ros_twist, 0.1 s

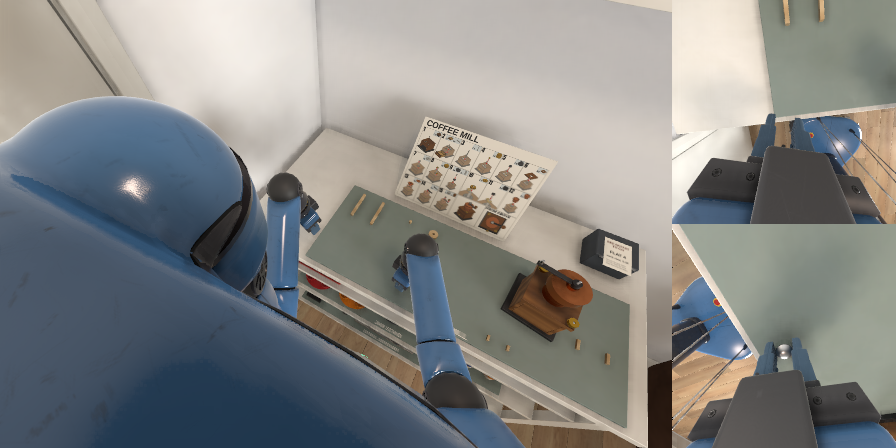R 457 113 52, 0 0 -100, 100 2 0, 24. L 366 404 173, 26 -2 -97, -8 -100 0, 25. Base. Camera 83 46 882, 40 37 -84, 67 -74 0

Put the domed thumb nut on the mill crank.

right_twist: {linear: {x: 0.000, y: 0.000, z: 0.000}, angular: {x: 0.00, y: 0.00, z: 0.00}}
right_gripper: {position: 0.019}
left_twist: {linear: {x: 0.000, y: 0.000, z: 0.000}, angular: {x: 0.00, y: 0.00, z: 0.00}}
left_gripper: {position: 0.025}
cmd_vel: {linear: {x: -0.006, y: 0.010}, angular: {z: 0.03}}
